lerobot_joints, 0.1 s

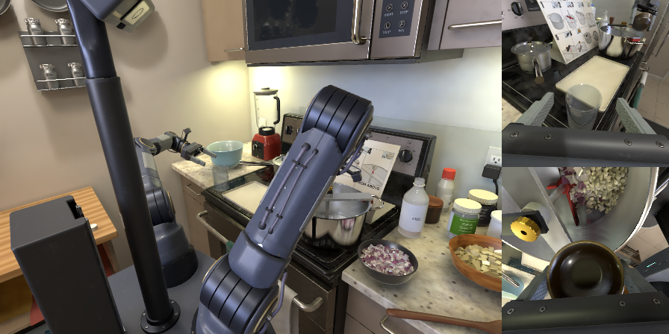R joints -13 33 3 86 12 64 66, 477 -17 178, -11 52 -85, -83 -51 -20, 97. L joints 69 58 45 34 14 104 -105, 474 555 151, 43 -82 -37, -89 -46 0, 97. Torso joints 570. Base. Camera -145 -499 585, 59 71 -37, 75 -65 -5
{"right_j1.pos": -12.8, "right_j2.pos": 32.8, "right_j3.pos": 3.4, "right_j4.pos": 86.5, "right_j5.pos": 12.2, "right_j6.pos": 64.4, "right_j7.pos": 66.5, "right_grip.pos": 88, "left_j1.pos": 69.4, "left_j2.pos": 58.0, "left_j3.pos": 45.4, "left_j4.pos": 33.5, "left_j5.pos": 13.7, "left_j6.pos": 103.6, "left_j7.pos": -104.7, "left_grip.pos": 89, "t1.pos": 569.8, "forward.pos": 0.0, "left.pos": 0.0, "turn_left.pos": 0.0}

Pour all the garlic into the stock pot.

{"right_j1.pos": -25.5, "right_j2.pos": 31.7, "right_j3.pos": -2.5, "right_j4.pos": 85.7, "right_j5.pos": -2.3, "right_j6.pos": 64.8, "right_j7.pos": 78.9, "right_grip.pos": 79, "left_j1.pos": 69.4, "left_j2.pos": 58.0, "left_j3.pos": 45.4, "left_j4.pos": 33.5, "left_j5.pos": 13.7, "left_j6.pos": 103.6, "left_j7.pos": -104.7, "left_grip.pos": 89, "t1.pos": 569.9, "forward.pos": 0.0, "left.pos": 0.1, "turn_left.pos": 0.0}
